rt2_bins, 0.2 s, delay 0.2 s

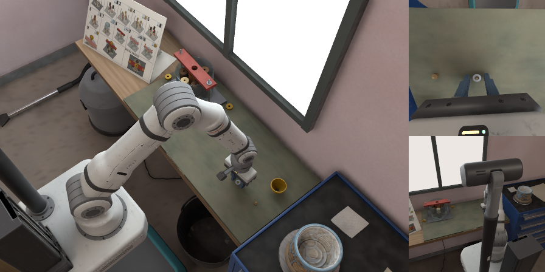R 512 -174 31, 0 0 -100, -3 100 0, 33. Base. Camera 8 -555 1285, 36 41 -84, 75 -66 0

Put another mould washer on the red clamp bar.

0 128 128 128 128 128 128 189 128 128 128
